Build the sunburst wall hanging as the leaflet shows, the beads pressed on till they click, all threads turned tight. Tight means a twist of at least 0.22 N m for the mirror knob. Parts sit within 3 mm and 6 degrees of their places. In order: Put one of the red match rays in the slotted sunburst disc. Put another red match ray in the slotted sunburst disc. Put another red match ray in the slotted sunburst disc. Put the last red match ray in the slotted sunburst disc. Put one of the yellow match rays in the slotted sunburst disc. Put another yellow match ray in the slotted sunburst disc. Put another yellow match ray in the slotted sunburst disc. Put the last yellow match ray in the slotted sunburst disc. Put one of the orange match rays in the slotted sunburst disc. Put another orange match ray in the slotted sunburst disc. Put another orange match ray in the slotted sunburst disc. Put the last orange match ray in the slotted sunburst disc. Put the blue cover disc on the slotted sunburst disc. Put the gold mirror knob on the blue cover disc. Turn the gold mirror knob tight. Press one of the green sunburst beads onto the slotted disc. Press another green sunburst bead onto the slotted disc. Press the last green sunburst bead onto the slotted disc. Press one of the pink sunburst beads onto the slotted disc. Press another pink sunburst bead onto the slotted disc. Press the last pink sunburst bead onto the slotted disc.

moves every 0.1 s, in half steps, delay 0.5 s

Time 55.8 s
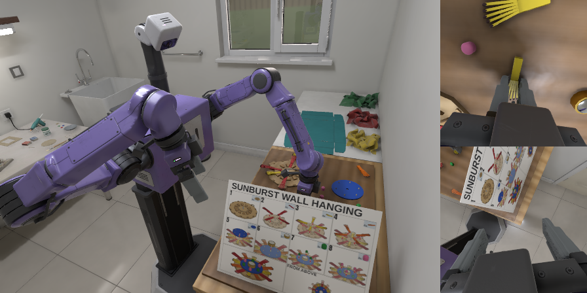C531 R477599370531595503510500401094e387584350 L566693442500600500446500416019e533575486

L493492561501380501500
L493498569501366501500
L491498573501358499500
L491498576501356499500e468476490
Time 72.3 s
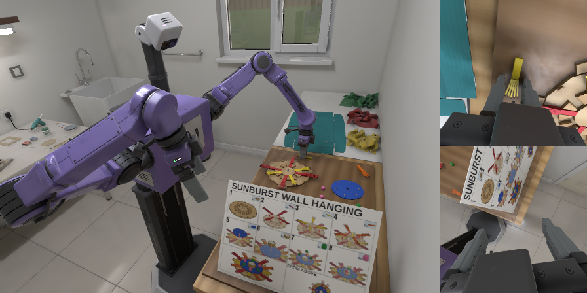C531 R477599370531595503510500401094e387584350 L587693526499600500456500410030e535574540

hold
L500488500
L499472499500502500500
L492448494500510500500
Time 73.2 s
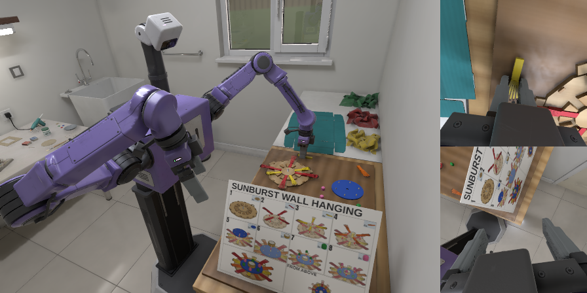C531 R477599370531595503510500401094e387584350 L587692526500600500456500410019e535573541

L393512451500618500500e472486525
L403524456499606501500e484496518
L424526466499582501500e496504510
L448524476499556501500e501506504
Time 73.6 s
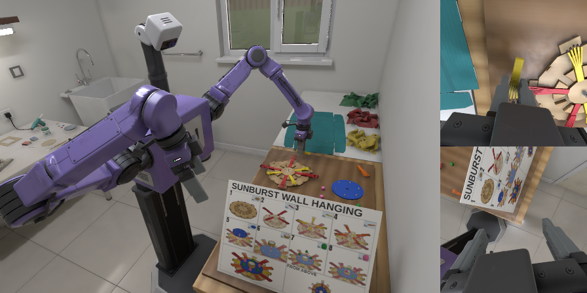C531 R477599370531595503510500401094e387584350 L580683523500600500435500424019e527565544

L470516487500532500500e503504503
L486508494e503504500
Le501502501
hold
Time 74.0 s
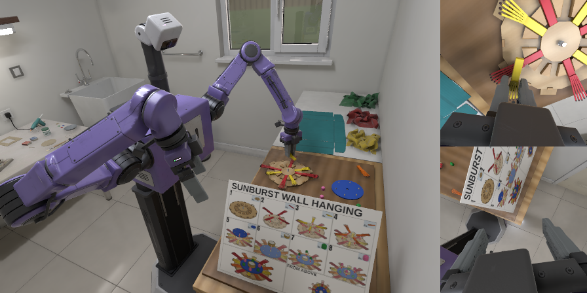C531 R477599370531595503511500401094e387584350 L566684517501600500405501468019e524563547

hold
hold
L501508501500498500500
L500516503500496500500
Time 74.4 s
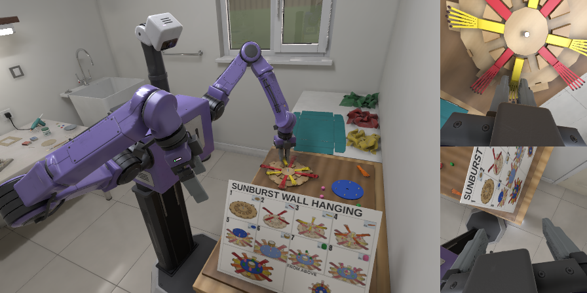C531 R477598370531595503510500401094e387584350 L559687514500600500400500493019e524564547

L500520503
L500516500
L501510496
L500506492
L500506492
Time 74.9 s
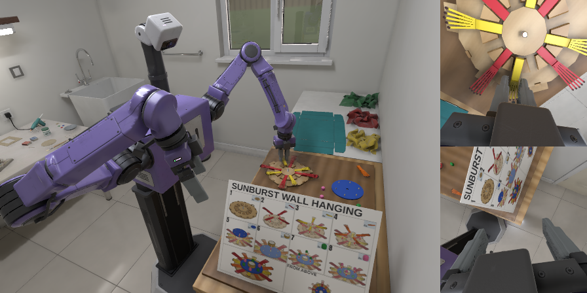C531 R477599370531595503510500401094e387584350 L559688514500600500400500492019e525564547

L499506496
L500506497
L501504499500500500511
hold
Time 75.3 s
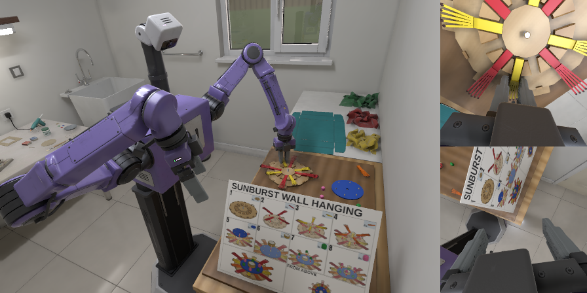C531 R477599370531595503510500401094e387584350 L559690514500600500400500491019e526565546

L500502500
hold
hold
hold
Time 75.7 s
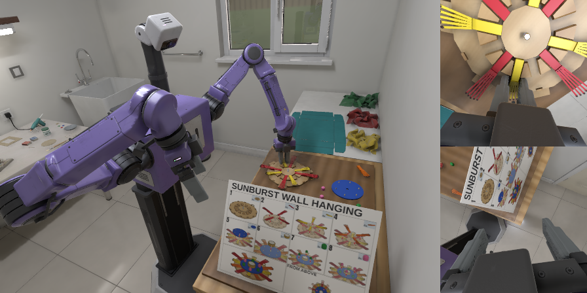C531 R477598370531595503511500401094e387584350 L559691514500600500400500491019e527565545

hold
hold
L500486500
L499472499
L493456490500502500500
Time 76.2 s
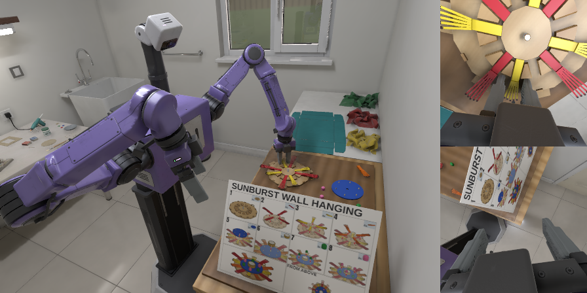C531 R477599370531595503510500401094e387584350 L559691514500600500400500491030e527566545

L483450477499506501500
L465460453500512500500
L447472429500520500500e490474467
L424488401500528500500
L407494378500534500500
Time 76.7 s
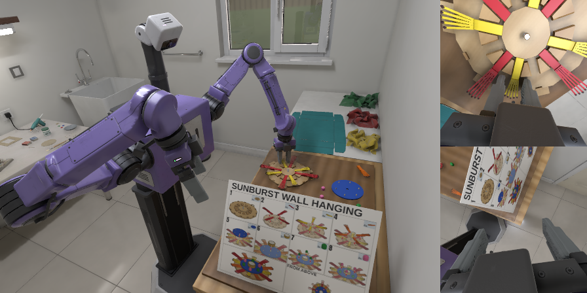C531 R477599370531595503510500401094e387584350 L559689514500600500400500491030e526565546

L395498362499536501500
L388500355499538501500e513480377
L385502352499540501500e509486373
L385502352499540501500
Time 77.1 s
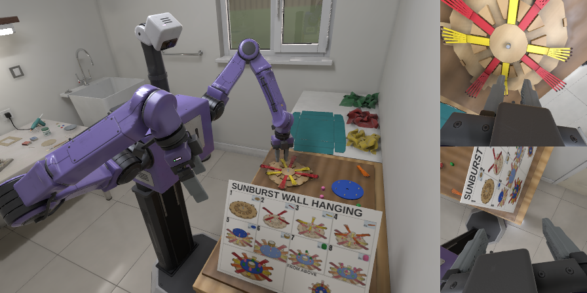C531 R477599370531595503510500401094e387584350 L553683504501600500400501500030e522559542

L385502352499540501500
L385502355499540501500
L395512368497536503500
L410522386497530503500
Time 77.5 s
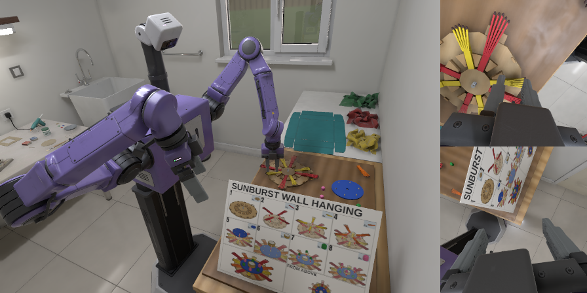C531 R477599370531595503510500401094e387584350 L537682483501600501402501519030e524555523

L433526415497522503500
L452524440497516503500
L473516464
hold
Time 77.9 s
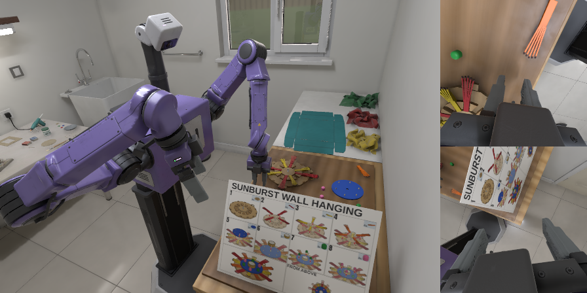C531 R477599370531595503510500401094e387584350 L519683461501600501408501539030e522555502

hold
L499500499
hold
hold
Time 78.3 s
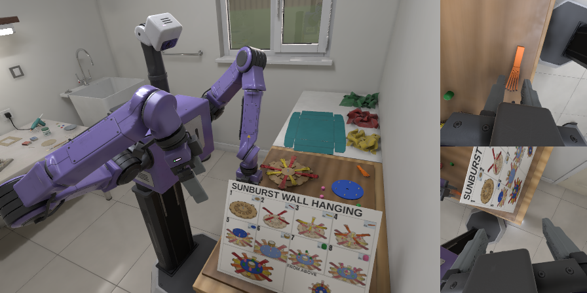C531 R477599370531595503510500401094e387584350 L510687450500600500413500548030e520558490

L500512500e504508490
L500524500e503516477
L500534500e502520467
L500536500e497520466
L500528500
L500518500501500499470
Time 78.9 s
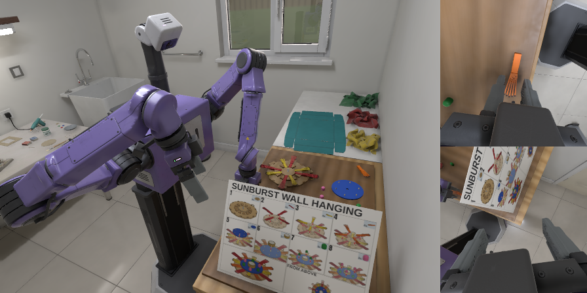C531 R477599370531595503510500401094e387584350 L510687450500600500413500549030e520559489

hold
hold
L500500500500500500500
hold
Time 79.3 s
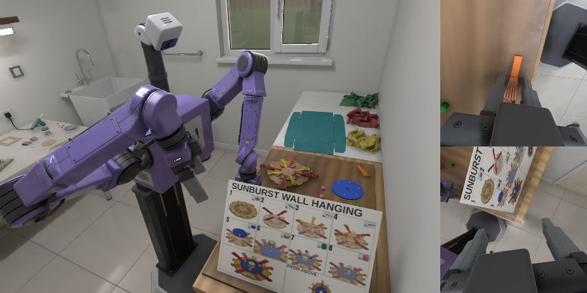C531 R477599370531595503510500401094e387584350 L510692450500600500413500549030e520561484

L500500500
hold
hold
hold
